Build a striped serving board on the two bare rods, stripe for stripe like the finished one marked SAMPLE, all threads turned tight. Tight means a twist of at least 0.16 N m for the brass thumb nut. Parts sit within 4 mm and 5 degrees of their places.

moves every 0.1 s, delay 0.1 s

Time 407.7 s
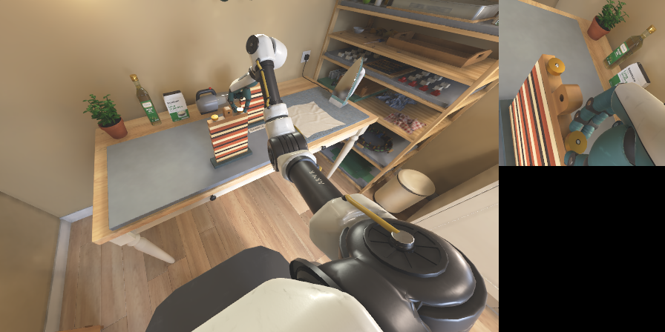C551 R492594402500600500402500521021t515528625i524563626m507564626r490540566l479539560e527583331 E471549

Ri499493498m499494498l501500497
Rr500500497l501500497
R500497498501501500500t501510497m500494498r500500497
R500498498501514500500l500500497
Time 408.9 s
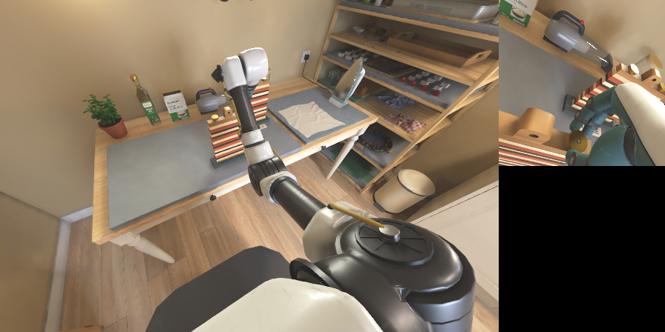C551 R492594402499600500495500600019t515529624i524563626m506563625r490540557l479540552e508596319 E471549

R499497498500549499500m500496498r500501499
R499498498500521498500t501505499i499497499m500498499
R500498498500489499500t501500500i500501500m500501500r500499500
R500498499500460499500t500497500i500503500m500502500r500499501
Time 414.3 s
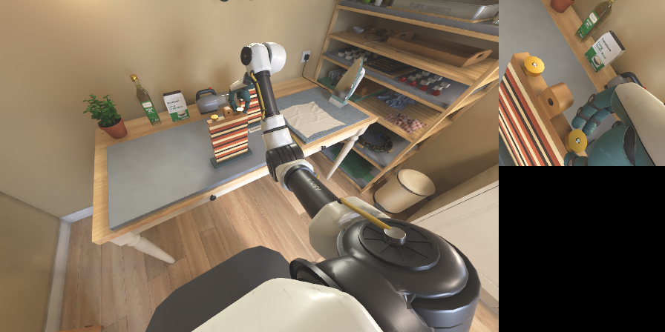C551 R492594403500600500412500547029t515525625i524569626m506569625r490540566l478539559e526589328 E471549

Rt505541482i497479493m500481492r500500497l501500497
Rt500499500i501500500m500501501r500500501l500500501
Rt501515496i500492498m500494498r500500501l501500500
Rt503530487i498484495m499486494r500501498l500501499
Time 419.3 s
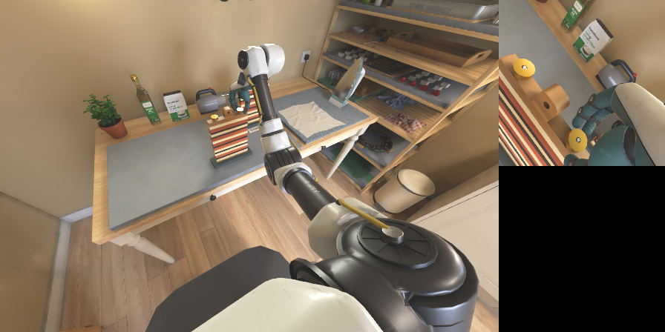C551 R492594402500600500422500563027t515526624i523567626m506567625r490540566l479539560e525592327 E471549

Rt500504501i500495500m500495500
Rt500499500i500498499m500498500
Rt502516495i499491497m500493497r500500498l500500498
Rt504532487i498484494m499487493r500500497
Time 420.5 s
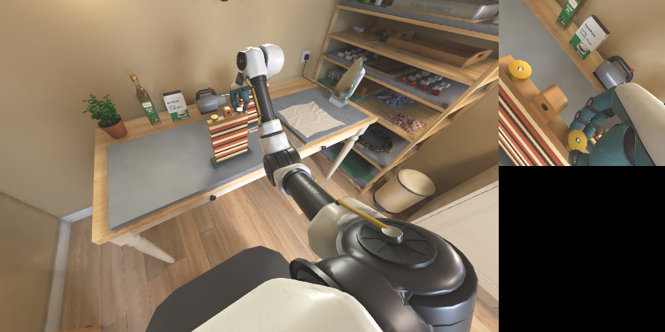C551 R492594402500600500427500569017t511530624i524562625m506562625r490540559l479540554e524593326 E471549

R500498498500511500500t508519494r500501498l500501498
R500498498501510500500m499491496
R500498498501510500500t510520493r500501499l500501499
R499498498500511500500t510522493i498488497m499490496l500501499
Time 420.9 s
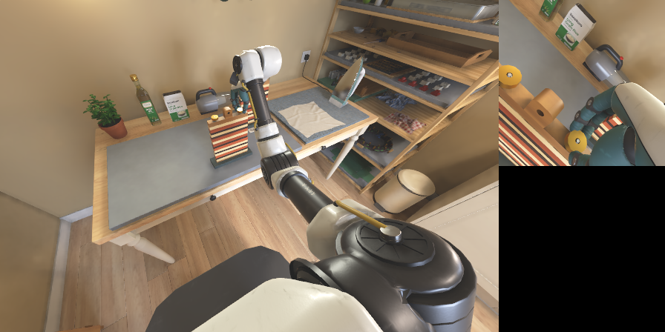C551 R492594402499600500437499578017t511530624i524562625m506562625r490541557l478541552e522595324 E471549

R499498498500511499500t511524492i498488496r499501499
R499498498500511499500t512525491i497486495m499488495r499501499
R499498498500511500500m499489495r499502499
R499498498500511500500t513522492m500491496
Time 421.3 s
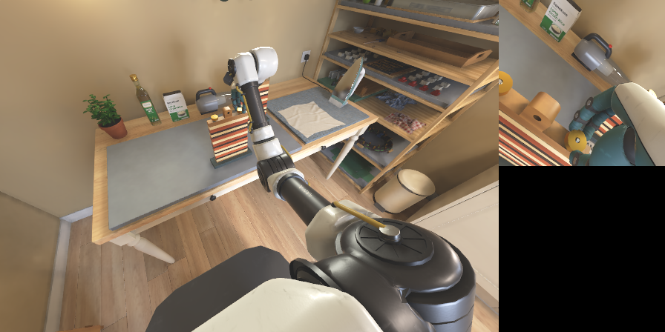C551 R492594402500600500448500586016t510531623i525562626m505561625r490542556l478542551e519596323 E471549

R499497498500511500500i497487495r500501500
R499497498500511499500t514521493m500492497
R499498498500511500500
R499498498500510500500t511515496i497490497m500494498
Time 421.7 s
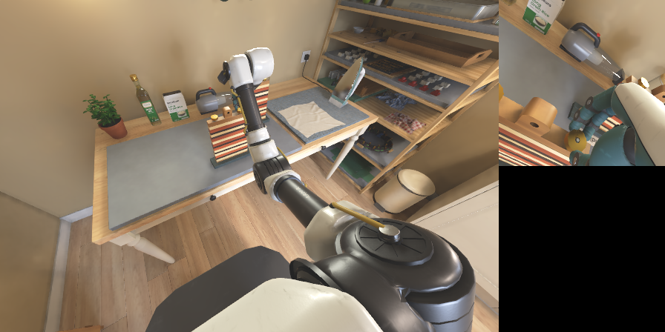C551 R492594402500600500461500592016t510531623i525562625m505561625r490543556l478542551e517596322 E471549

R500498498500507500500t504505499i499497499m500498499
Rt500499500i500501500m500501500
R500498498t498497499i500503500m500502499
Rt498495500i500505500m500504500
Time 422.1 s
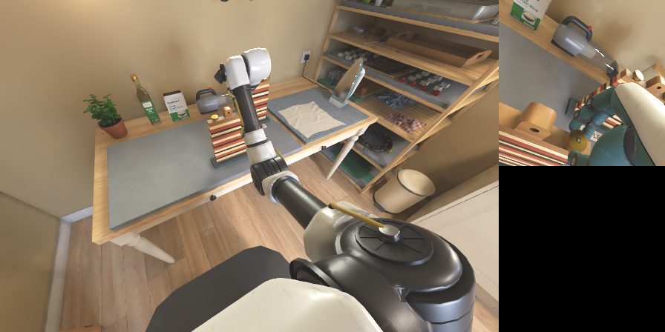C551 R492594402500600500466500594021t511528624i526564626m505563625r490543556l478542551e516597321 E471549

Rt501492500i500509500m501509500r500498503l501498502
Rt503494501i499509500m501510500r500499503l501497504
Rt503497501i498504500m501505500r500498506l500499504
Rt503500501r500499504l500499503
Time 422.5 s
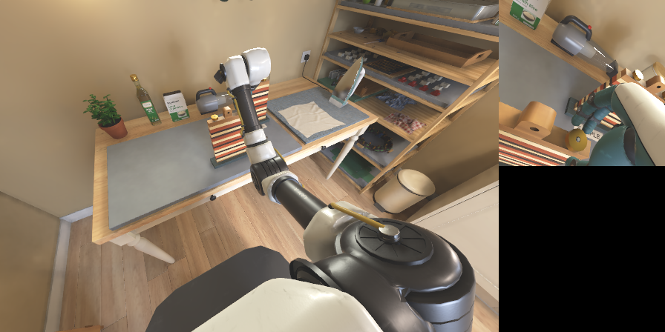C551 R492594402500600500466500594037t513521624i525573626m506573625r490542559l478540554e516597321 E471549

Ri499498500
Rm500499500r500500502l500500502
Rr500500502l501500502
Rr500500502
Rr500500502l501500502
Rr500500502
Rl500500502
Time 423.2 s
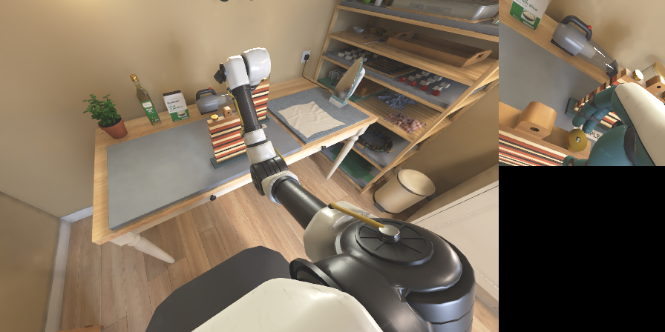C551 R492594402500600500466500594035t515522625i524571626m506572625r490541565l479539559e516597321 E471549

R499493499t500499500i500501500m500501500
R499484499500498500500
R500476499500497500500
R502472499500496500500
R508472502500495500500t500489500i500511500m500511500
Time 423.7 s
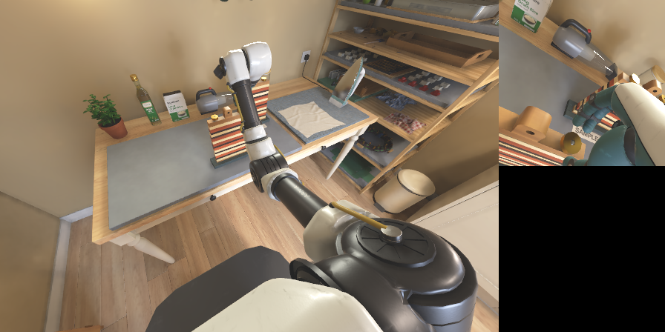C551 R492588402500600500464500593036t515521625i524572626m507572625r490541566l479539560e515592324 E471549

R517472508500492500500t500483500i500517500m500517500
R522476511500491500500
R520479510500492500500
R513485505500495500500
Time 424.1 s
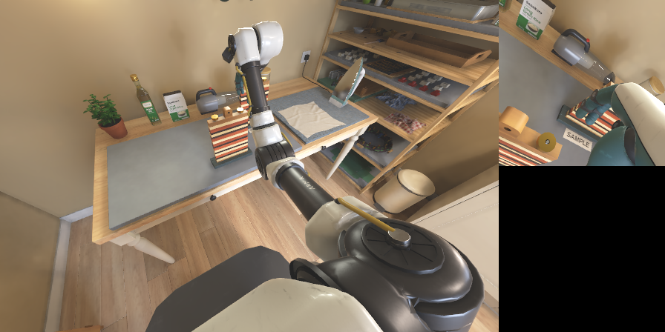C551 R499579406500600500455500589067t515506625i524588626m507588625r490541566l479539560e521584330 E471549

hold
R501496499501499500500
hold
hold
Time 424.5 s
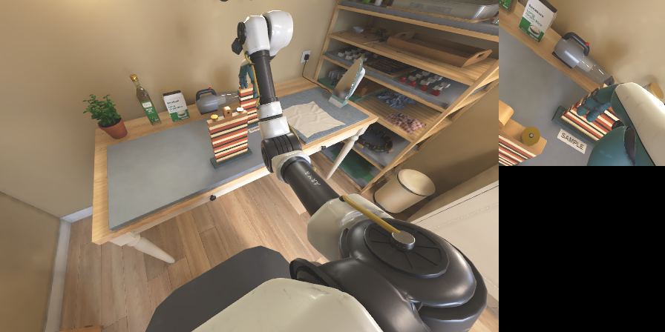C551 R501577407500600500452500588070t515504625i524589626m507589625r490541566l479539560e523583331 E471549

hold
hold
R499498498
hold
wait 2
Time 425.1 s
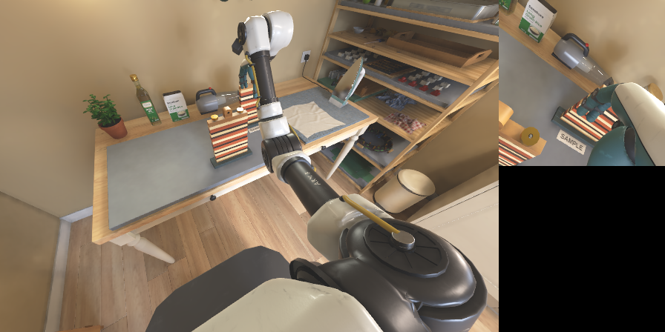C551 R501577407500600500452500588070t515504625i524589626m507589625r490541566l479539560e523583330 E471549

hold
hold
hold
hold
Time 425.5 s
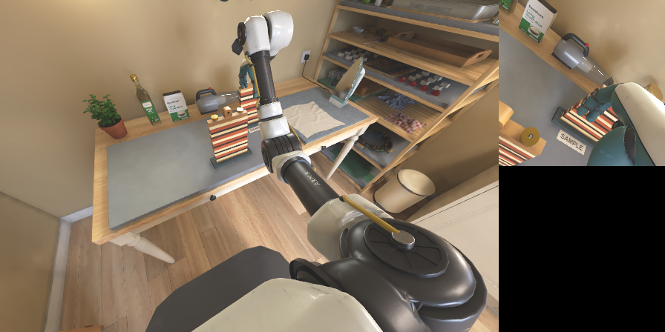C551 R501577407500600500452500588070t515504625i524589626m507589625r490541566l479539560e523583330 E471549

hold
hold
hold
hold
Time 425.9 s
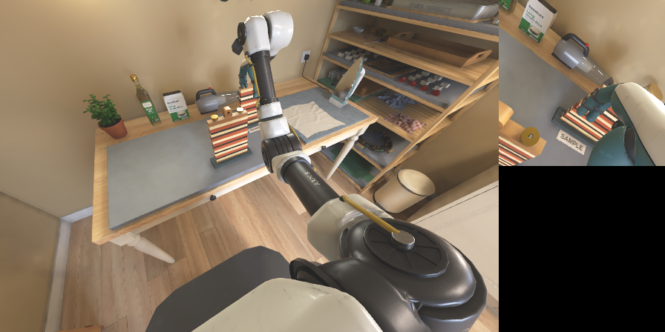C551 R501577407500600500452500588070t515504625i524589626m507589625r490541566l479539560e523583331 E471549

done
